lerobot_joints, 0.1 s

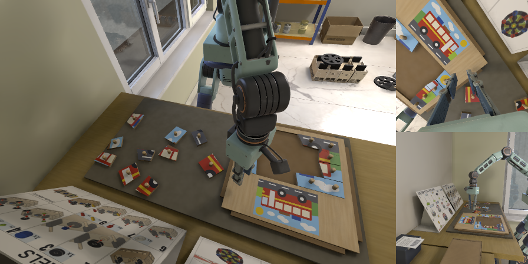R joints -3 47 21 84 -18 51 -36, 582 163 92, 1 2 -100, 90 -43 0, 31. Torso joints 368. Base. Camera 825 151 576, -57 -25 -78, -32 94 -7
{"j1.pos": -2.6, "j2.pos": 47.4, "j3.pos": 20.5, "j4.pos": 84.2, "j5.pos": -18.4, "j6.pos": 50.9, "j7.pos": -35.7, "grip.pos": 22, "t1.pos": 367.8, "forward.pos": 0.0, "left.pos": 0.0, "turn_left.pos": 0.0}

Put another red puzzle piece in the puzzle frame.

{"j1.pos": 1.6, "j2.pos": 48.0, "j3.pos": 19.4, "j4.pos": 82.9, "j5.pos": -17.7, "j6.pos": 51.5, "j7.pos": -37.6, "grip.pos": 22, "t1.pos": 367.8, "forward.pos": 0.0, "left.pos": 0.0, "turn_left.pos": 0.0}
